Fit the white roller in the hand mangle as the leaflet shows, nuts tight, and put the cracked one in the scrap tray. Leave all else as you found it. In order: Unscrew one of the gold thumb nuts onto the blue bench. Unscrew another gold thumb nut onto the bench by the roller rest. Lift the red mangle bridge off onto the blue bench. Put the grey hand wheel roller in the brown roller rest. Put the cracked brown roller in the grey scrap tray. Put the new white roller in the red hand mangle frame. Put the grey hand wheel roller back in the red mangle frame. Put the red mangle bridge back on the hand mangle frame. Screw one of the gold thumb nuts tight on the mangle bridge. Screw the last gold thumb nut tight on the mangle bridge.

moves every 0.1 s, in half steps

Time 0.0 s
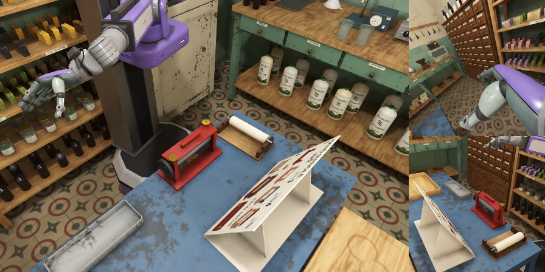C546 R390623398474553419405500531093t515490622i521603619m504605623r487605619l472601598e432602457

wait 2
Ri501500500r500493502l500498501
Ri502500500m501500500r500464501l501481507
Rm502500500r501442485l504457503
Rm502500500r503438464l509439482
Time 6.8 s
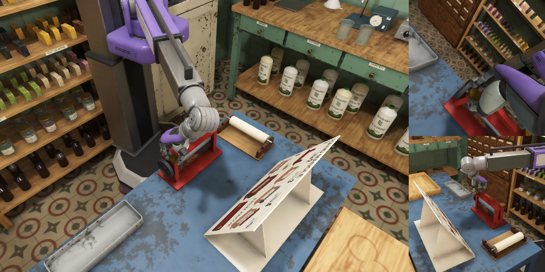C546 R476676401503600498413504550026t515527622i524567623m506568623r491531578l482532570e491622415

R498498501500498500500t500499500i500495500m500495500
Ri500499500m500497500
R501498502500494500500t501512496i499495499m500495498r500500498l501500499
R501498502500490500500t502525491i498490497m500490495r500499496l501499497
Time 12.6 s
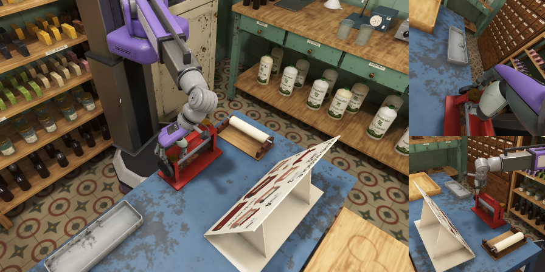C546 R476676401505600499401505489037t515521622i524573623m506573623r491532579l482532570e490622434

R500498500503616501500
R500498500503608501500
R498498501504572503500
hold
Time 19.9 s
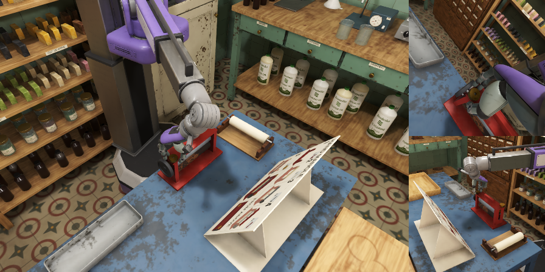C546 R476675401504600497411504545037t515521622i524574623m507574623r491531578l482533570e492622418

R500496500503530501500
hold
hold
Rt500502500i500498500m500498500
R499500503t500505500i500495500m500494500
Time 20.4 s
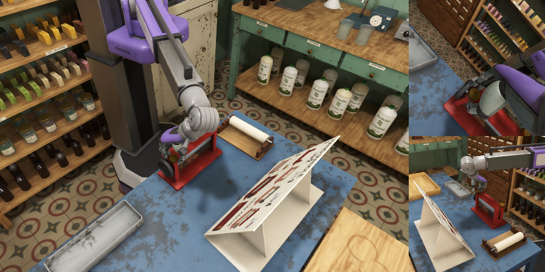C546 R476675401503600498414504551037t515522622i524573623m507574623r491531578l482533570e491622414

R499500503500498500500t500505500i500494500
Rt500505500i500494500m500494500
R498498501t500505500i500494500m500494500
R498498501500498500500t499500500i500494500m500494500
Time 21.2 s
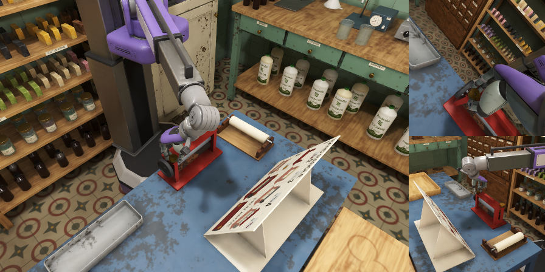C546 R476675401503600499408504539022t516528622i524565623m506565623r492531576l482532567e492622418

R499498503500434500500t503527489i498485496m500486494r500499496l502499496
R498498501500406500500r500499496l501500496
R498498501500392500500m499487495r500499496l501499496
R498498501497388499500r500499496l501499496
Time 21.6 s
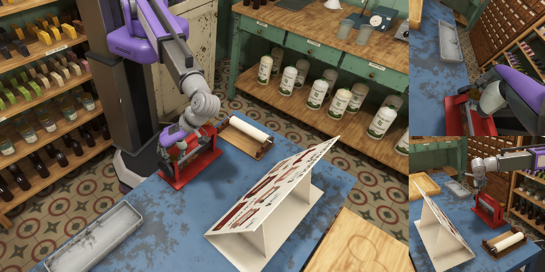C546 R476675401504600502402504482021t516528622i525565623m506565622r492530572l483531563e491622432

R498498501497388499500i497486496r500499496l501500496
R498498501497388499500
R500498500499388498500t500526489r500499496
R501498502499388498500r500500496l500500498
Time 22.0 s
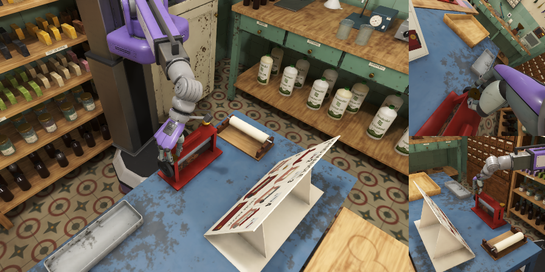C546 R476675401501600505447505415021t517529622i524565623m505564623r492528568l484531559e478621447

R499498503498392496500
R499498503498396496500
R499498503498396496500t500525490i497485496r500500497
R498498501498394496500
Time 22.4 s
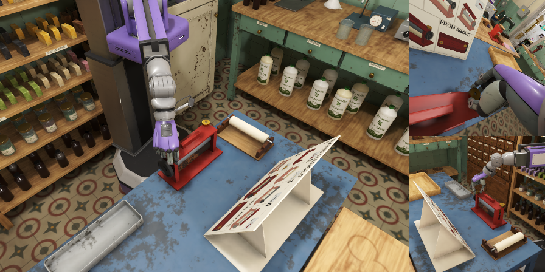C546 R476675401498600505523505403021t516529621i524566623m505565623r492528566l484531557e461621449

R498498501499392498500
R498498501501390497500
R498498501501388497500
R498498501501386497500t499524490m501486494r500501498
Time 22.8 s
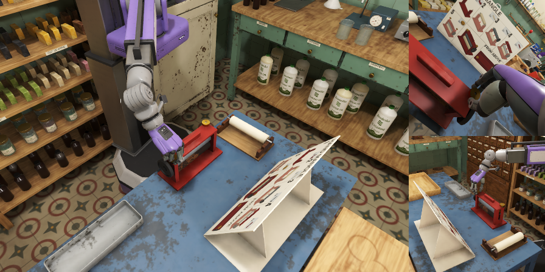C546 R476675401496600501586504449021t516529621i523566623m505565623r492528565l484531556e450621436

R501498502503388496500
R500498500504388498500
R498498501504388498500
R498498501502388499500
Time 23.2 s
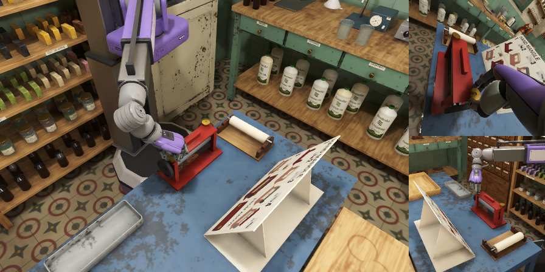C546 R476675401496600498596504529021t515529621i523565623m506565623r492529565l484531556e450622415

R498498501503388501500
R500498500503392501500
R500498500503426501500
R501498502503468501500
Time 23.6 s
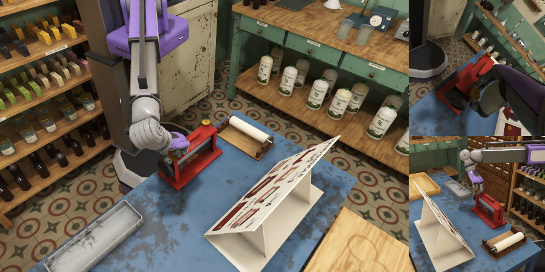C546 R476675401499600496553504585021t514529621i524565623m506566623r492529564l483531556e461622402

hold
hold
Rt501516495i499491498m500492497
Rt500503500i500498500m500499500r500500499
Rt500499500i500501500m500501500r500500501l501500500
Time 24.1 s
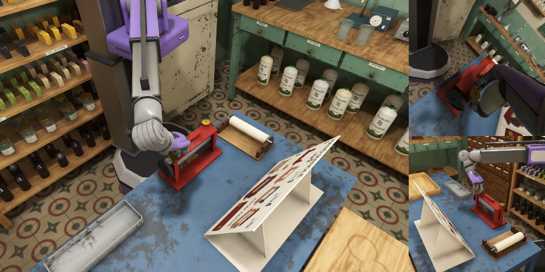C546 R476675401498600497551503586024t514527622i524566623m506566623r492529565l484531556e462622401

R498498501500502500500r499500500l499500500
R498498501500506500500t500500499i499501500m500501500r500500499l499500500
R500498500500518500500t500500499i500501500m500501500r500500499l500500501
R501498502500554500500t500496500i500504500m500504500l501500500
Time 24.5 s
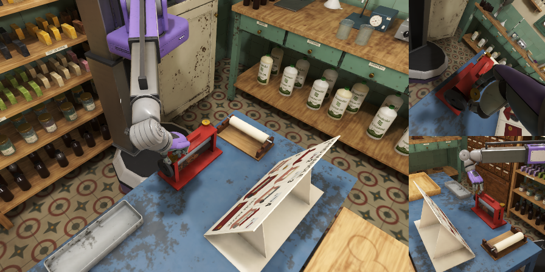C546 R476675401498600498560503580027t514526621i524568623m506568623r492529565l483531556e460622402

R501500502500592500500t500494500i500507499m500507499r500500504l501499505
R501498502500610500500m500505499r500499506l500501509
R498498501500614500500t501498500i500503500m500503500r499501509l499501507
R499498503497616499500l500501505
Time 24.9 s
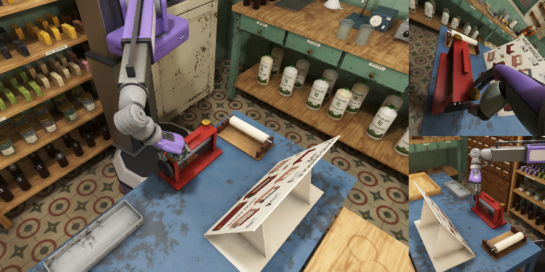C546 R475675401496600501599504512038t515521621i524574623m506574623r492529572l482531563e450622415

R499498503497614499500r499502505l500501507
R501498502498614501500r500502504l500501506
R501498502498616501500r500501503l499501505
R501498502498614501500
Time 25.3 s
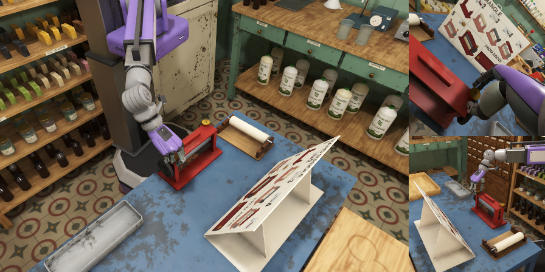C546 R475675401497600504575505434037t515521622i524573623m506574623r492531578l482532569e450621437

R501496502496614502500
R501496502496612502500
R501498502496610502500
R500498500497610504500
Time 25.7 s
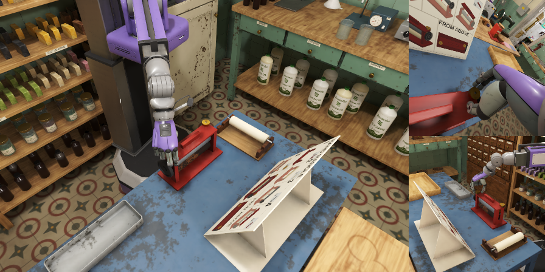C546 R475675401501600505502505400037t515521622i524573623m506574623r492531578l481532570e463621450

R502498499499612503500
R502498499499616503500
R500498500499614503500
R500496500500614504500
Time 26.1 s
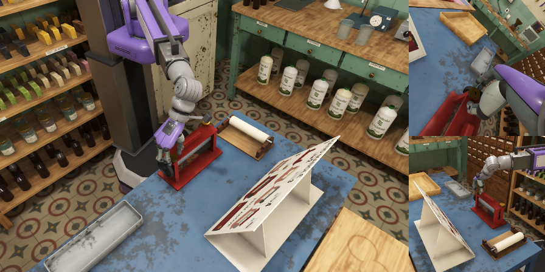C546 R475675401505600503427505432037t515521622i524573623m506574623r492531578l481532570e480621446

R500496500500616504500
R500498500502616504500
R500498500504616503500
R500498500504616503500
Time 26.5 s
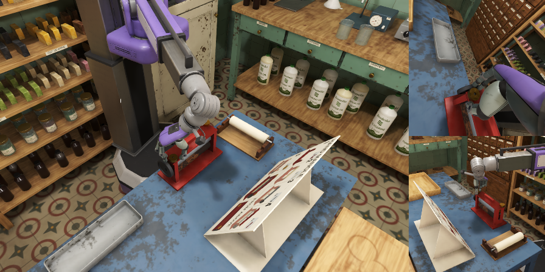C546 R476675401504600499401505510037t515521622i524573623m506574623r492531578l481532570e491621428

R500498500503610501500
R500498500503572501500
R498498501503528501500
R499498503
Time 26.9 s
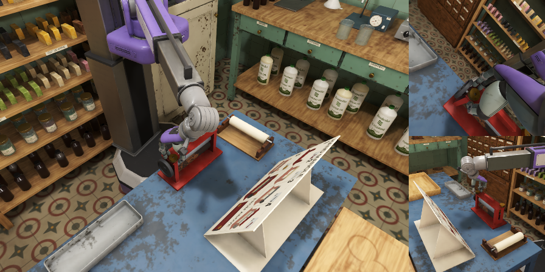C546 R476675401503600498414504551037t515521622i524573623m506574623r492531578l481532570e491622414

hold
Ri500498500m500498500
Rt500504501i500494500m500495500
R500498500m500495500
Rt500504500i500494500m500495500
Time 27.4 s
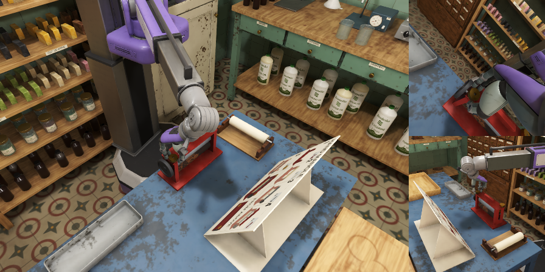C546 R476675401503600498414504551031t515524622i524569623m506570623r492531578l481532570e491622414

R500498500500498500500t500505500i500494500m500495500
Rt500505500i500494500m500495500
Ri500499500m500495500
R501498502500496500500t501508497i499494499m500496498r500500499l501500500
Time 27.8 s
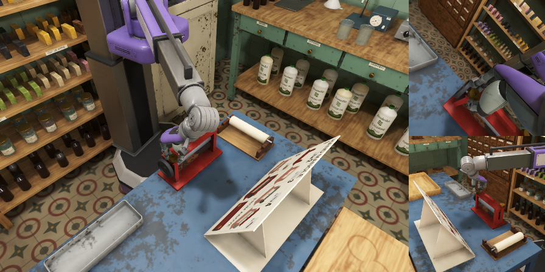C546 R476675401503600499413503550024t515527623i524566623m506566624r492531578l481532570e491622414

R501498502500490500500t502518493i498489497m499491496r500499496l501500497
R500500500500480500500t502520492i498487497m499490495l502499496
R500498500500466500500t501518494i498488497r500499496
R498498501500438500500t501517494m500491497r500499496l502500496
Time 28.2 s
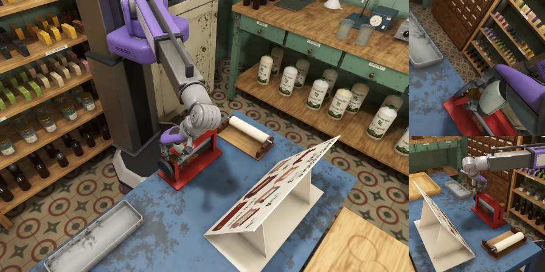C546 R476675401503600499407503536021t516529622i524565623m505565622r492530575l483531566e492622418

R498498501499408498500r500499496l502500496
R501498502499392498500t501518493i498488497r500499496
R501498502498390501500t501521492i498487497m500490496r500499496l501499496
R501498502497388499500t501524491i498485496m500488495r500499496l500499496
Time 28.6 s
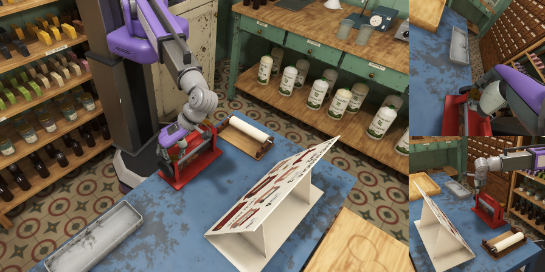C546 R476675401503600503407504464021t516528621i524565623m506565623r492529571l484531562e489621436

R501498502497388499500t502525490r500499496
R499498503497388499500r500499496l500500498
R499498503499390498500t502525490r500500496
R499498503498388496500
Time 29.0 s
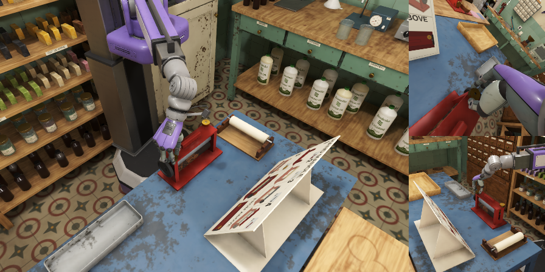C546 R476675401500600505463505407021t516529621i525565623m506565623r492528567l483530558e474621449

R500498500498390496500
R498498501498392496500
R498498501499392498500
R500498500499392498500
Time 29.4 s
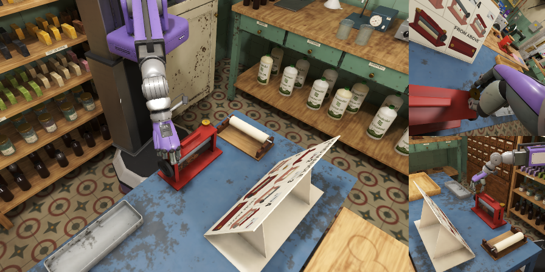C546 R476675401497600504541505409021t516529621i525564623m506565623r492528566l483530557e458621447

R500498500501390497500
R500498500502388495500
R500498500503388496500
R500498500501386497500
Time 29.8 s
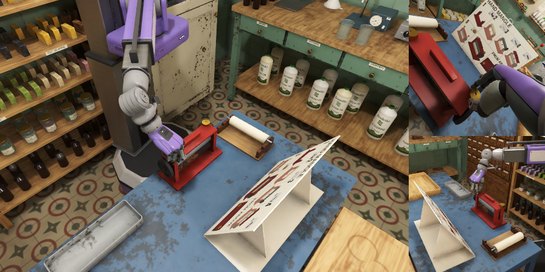C546 R476675401496600501595504468021t516529622i525564623m506565622r492528566l483530557e449621431

R500498500501388497500
R500498500504388498500
R500498500504388500500
R500498500503390501500
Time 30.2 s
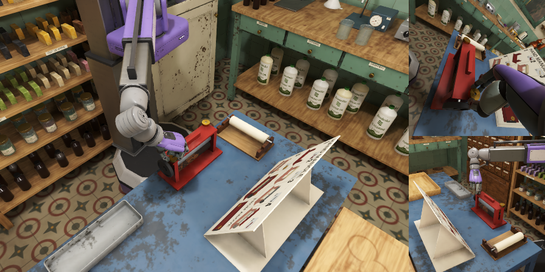C546 R476675401497600498588504548021t516529621i525564623m506565622r492528566l483530557e452621410

R500498500503392501500
R500498500504426500500
R500498500503468501500
Rt501524490i496484496r500500497l500501500
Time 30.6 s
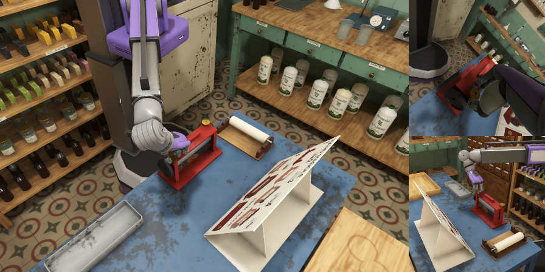C546 R476675401499600497551503586021t516529622i525564623m506565622r492528566l483530557e462622401

Rt500522491i497485496
Rt500514495i498490497m500493497r500500498
Rt500506498i500496499m500497499r499500500
Rt501500500i501500500m500501500r500500501l500499501
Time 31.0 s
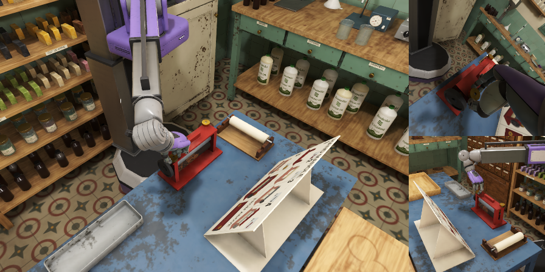C546 R476675401498600497551503586023t516528622i525566623m506566623r492528565l483531557e462622401

Ri500501500
R501498502500502500500t500499500
R501498502500506500500i499501500m500501500
R499498503500514500500t500498500i500502500m500502500
R498500501500546500500t499495500i500507500m500506500r500500503l500500502
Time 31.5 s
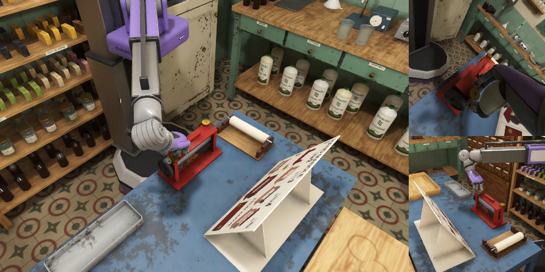C546 R476675401498600497555503583026t516526622i525567623m506568623r492528566l483530558e461622402

R498500501500586500500t499494500i499507500m500506500r500500505l500501505
R499498503500608500500t499496500i499505500r499502508l500500505
R501496502499614498500m501502500r499502508l500502510
R501498502497616499500r499503507
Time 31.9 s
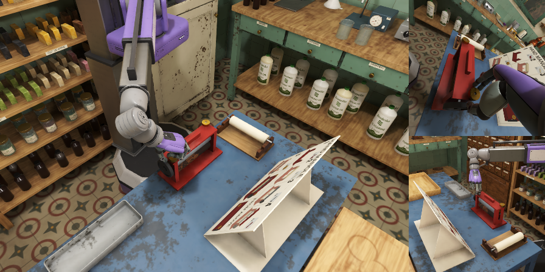C546 R476675400496600500596504527038t515521622i524574623m506573623r492529573l483531564e450621414

R499498503498616501500r500501503l500501503
R499498503498616501500t500501500r500501502l500501502
R501498502497614499500l500501502
R501498502497614499500l500501503
